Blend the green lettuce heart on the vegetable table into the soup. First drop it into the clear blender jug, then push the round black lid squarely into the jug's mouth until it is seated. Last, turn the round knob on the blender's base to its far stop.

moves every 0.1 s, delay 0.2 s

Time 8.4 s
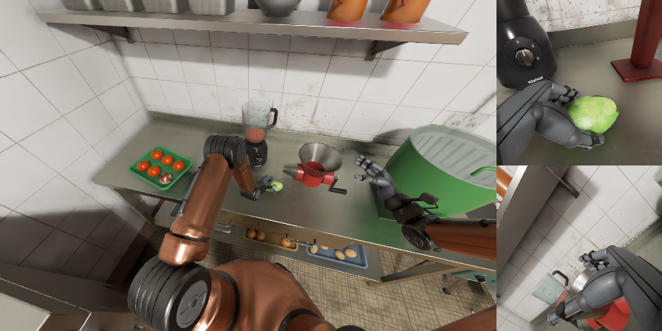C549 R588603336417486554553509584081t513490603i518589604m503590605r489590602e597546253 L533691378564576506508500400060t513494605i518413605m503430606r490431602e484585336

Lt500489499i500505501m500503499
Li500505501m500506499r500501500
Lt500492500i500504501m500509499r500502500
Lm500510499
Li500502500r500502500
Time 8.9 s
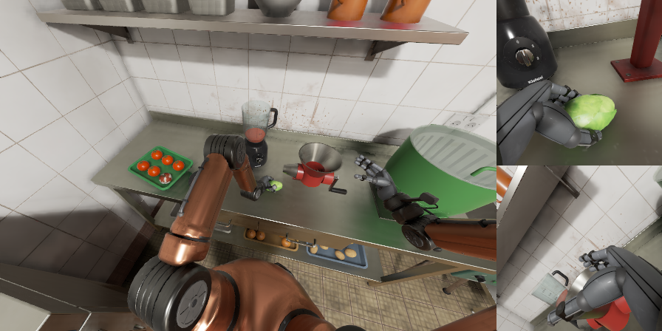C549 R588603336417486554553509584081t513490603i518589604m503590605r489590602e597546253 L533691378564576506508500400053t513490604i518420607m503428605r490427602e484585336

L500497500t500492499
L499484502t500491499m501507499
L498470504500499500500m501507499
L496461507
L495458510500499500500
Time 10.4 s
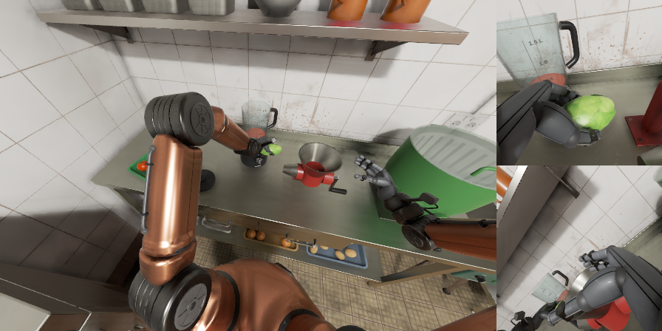C549 R588603336417486554553509584081t513490603i518589604m503590605r489590602e597546253 L526636393564576509514500401049t512489604i518424607m503430606r490430602e469550320

L498446506
L496448509500499500500
L492452518
L488458527500498500500
L484470538
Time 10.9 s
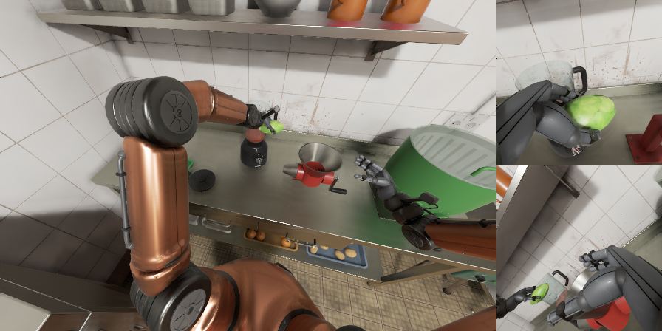C549 R588603336417486554553509584081t513490603i518589604m503590605r489590602e597546253 L524608398563577510516500401049t512489604i518424607m503430606r490430602e465539308

L482482544500499500500m501509498r500501500
L479492548501499500500
L479498548501499500500
L481504543
L484507536500499499500
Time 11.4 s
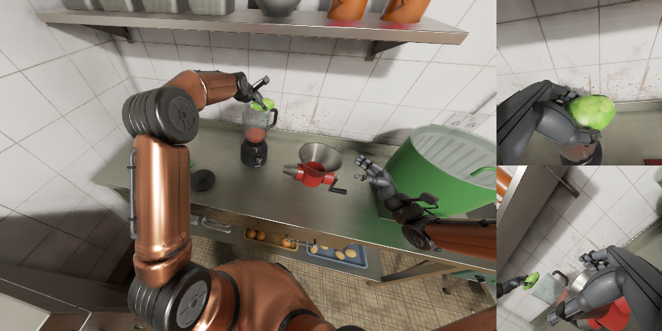C549 R588603336417486554553509584081t513490603i518589604m503590605r489590602e597546253 L515596420563577511518500402049t512489604i518424607m503430605r490431602e463546316

L490513523
L494517511501499500500
L498511504
hold
L500499499
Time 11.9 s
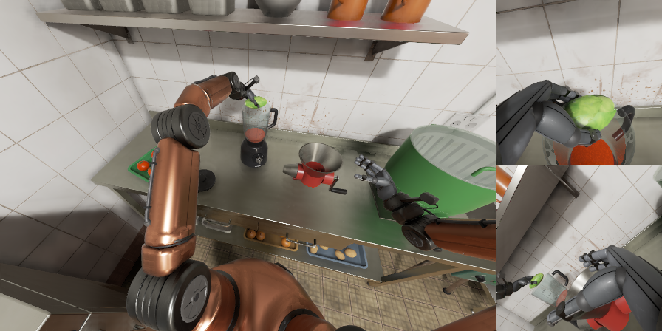C549 R588603336417486554553509584081t513490603i518589604m503590605r489590602e597546253 L509603433563577512519499402049t512489604i518424607m503430605r490431602e463561328

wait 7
Lt500496500m500504500
Lt501500500m500501500
Lt500502500i500498500m500498500r500498500
Lt500504500i500495500m500496500r500495500
Lt500511500i500493499m500490500r500489500
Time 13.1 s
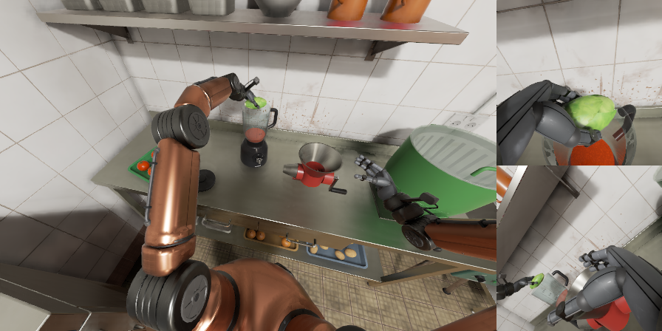C549 R588603336417486554553509584081t513490603i518589604m503590605r489590602e597546253 L509603433563577512519500402050t513490605i518424607m503430606r490431602e463561328

Lt500511500i500495499
Lt500507499i500499499m500495499
Lt500502500i500501499
Li500499499
Li500497498
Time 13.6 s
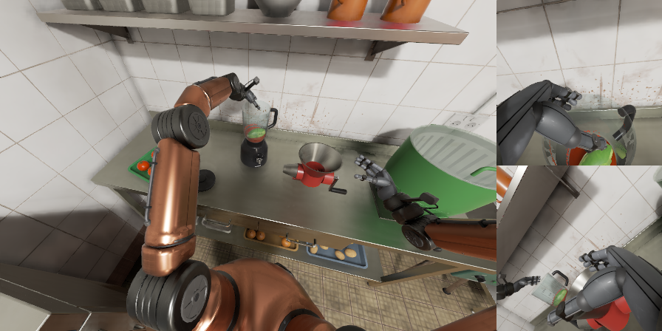C549 R588603336417486554553509584081t513490603i518589604m503590605r489590602e597546253 L509603433563577512519500402069t513501605i518419607m503420606r490421602e463561329

Li500496498
Li500496498
Li500496498
L495493496500499500500t500510498i500489497m500490500r500490500
L486483490500497500500
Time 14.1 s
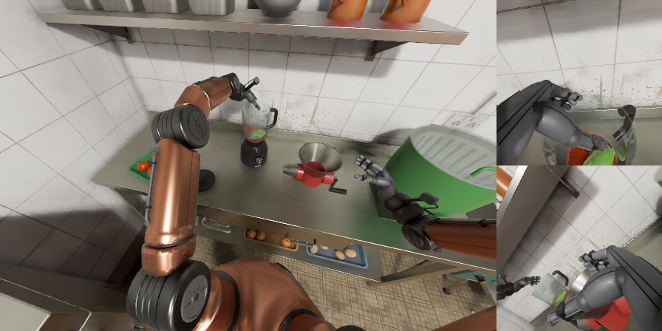C549 R588603336417486554553509584081t513490603i518589604m503590605r489590602e597546253 L509603433563577512519500402068t513501605i517422607m503420605r490420602e463561329

L475479482501495500500
L465485474501494501500
L457494469501494501500t500501500
L455501468501494501500
L455508468501493501500
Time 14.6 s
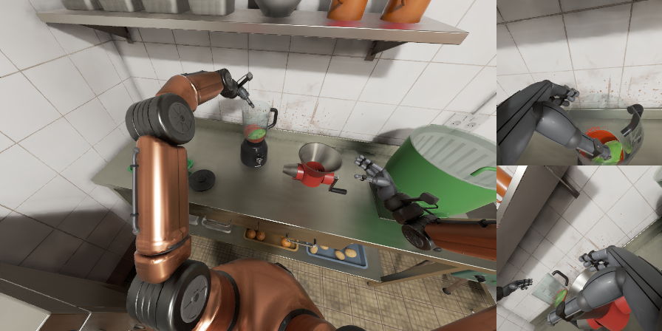C549 R588603336417486554553509584081t513490603i518589604m503590605r489590602e597546253 L499597426562577517526501403081t513510603i517411604m503410605r490410602e457550320

L456515469501493501500
L459523471501494500500
L463530473501494500500
L466536476501493501500
L469541479501494501500
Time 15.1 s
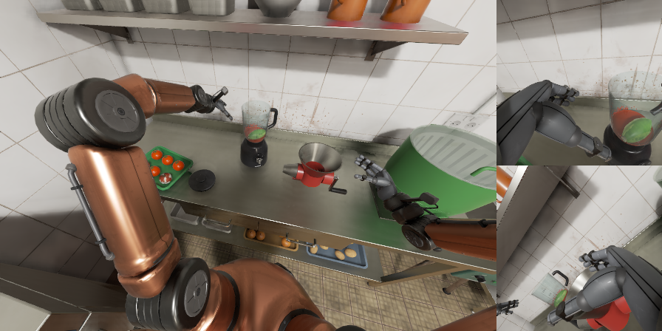C549 R588603336417486554553509584081t513490603i518589604m503590605r489590602e597546253 L475602410558577527538504407081t512511603i517411604m503410605r490410602e443539304

L472543480501494501500e482508501
L472544481501494500500e485509504
L473545481501494500500e485512507
L472545481500493500500
L472544481500493501500
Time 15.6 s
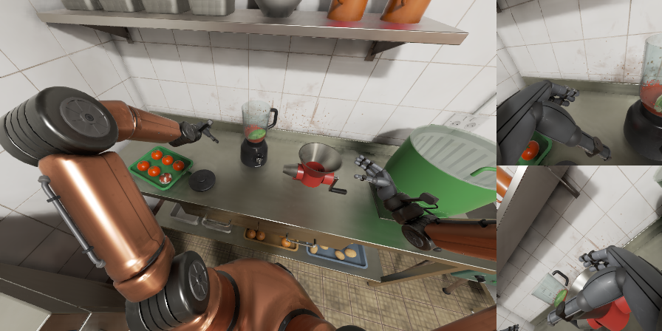C549 R588603336417486554553509584081t513490603i518589604m503590605r489590602e597546253 L458624398554577535548507413081t512511603i517411604m503410605r490410602e432542302

L472544481501494501500
L472544481502494501500
L472544481501494500500
L472544481501494500500
L473543481501494501500
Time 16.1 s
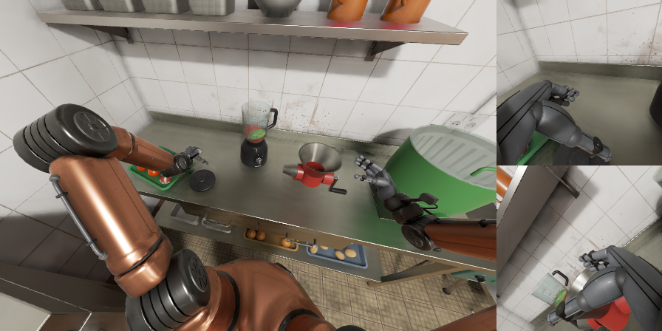C549 R588603336417486554553509584081t513490603i518589604m503590605r489590602e597546253 L443648388548576543558509419081t512511603i517411604m503410605r490410602e424552308

L476538483501494501500
L480531486501495500500
L487521491500497500500
L494509496
hold
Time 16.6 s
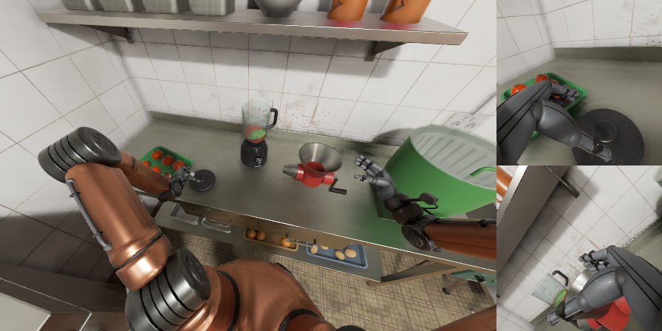C549 R588603336417486554553509584081t513490603i518589604m503590605r489590602e597546253 L431668380543576549566510426081t512511603i517411604m503410605r490410602e414567313

hold
hold
hold
hold
Li501500500r500501500
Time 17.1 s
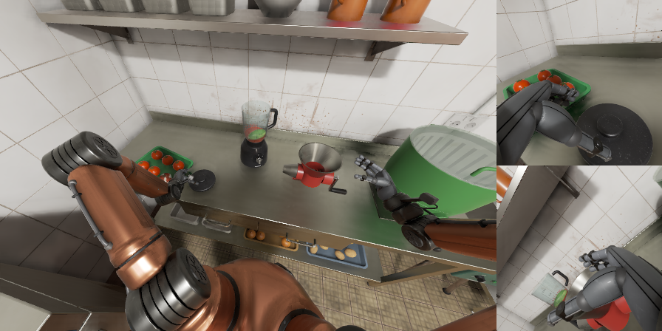C549 R588603336417486554553509584081t513490603i518589604m503590605r489590602e597546253 L428672378542576549567510427081t512511603i517411604m503410605r490410602e413569313

Lm501500500r500517501
Li502500500r501544489
Li502500500m502500500r502553464
Lr501536455
Lr501513466
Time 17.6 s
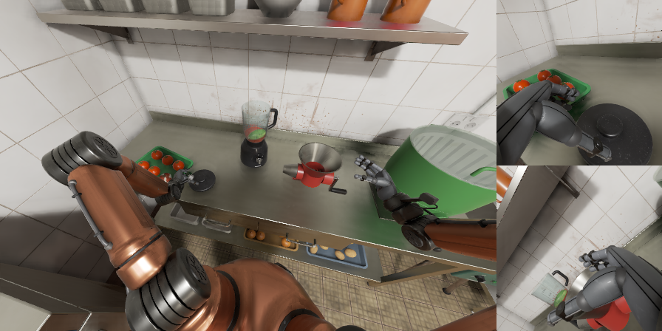C549 R588603336417486554553509584081t513490603i518589604m503590605r489590602e597546253 L428672378542576549567510427081t512511603i518411604m504410605r490431602e413569313

hold
Lr501499495
L501501501t500495501i500507501m500507500
L506509508t500488501i500508501m500513500
L511516515t500491501
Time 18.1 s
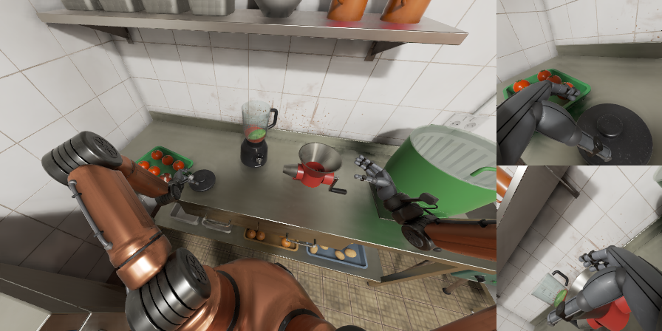C549 R588603336417486554553509584081t513490603i518589604m503590605r489590602e597546253 L428672378542576549567510427081t512511603i520411604m505410605r491467557e413569313

L513520517t500494500i500505500m500506500
L512519515i500501500m500501500
L508516511t500494500i500504500m500503500r500500499
L505513507t500498500m500501500r500501500
L503511504t500495500m500503500
